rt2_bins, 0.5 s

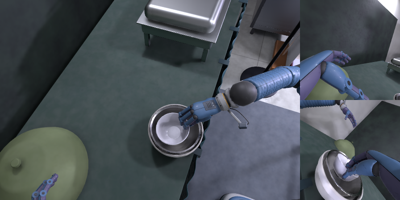R 629 -242 917, 37 27 -89, 72 52 46, 1, tips 15 33 144, 23 50 142, 6 50 142, -10 56 137. L 840 125 1108, 7 -86 -50, -94 11 -31, 116, tips 15 27 139, 23 -111 142, 6 -111 142, -11 -111 137. Camera 611 72 1702, 23 -41 -88, -92 -38 -6

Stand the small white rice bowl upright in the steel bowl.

0 128 128 108 128 128 128 255 126 107 132 130 140 134 128 136 132 128 129 129 128 128 128 128 128 128 0 128 128 128 128 128 128 128 128 128 128 128 128
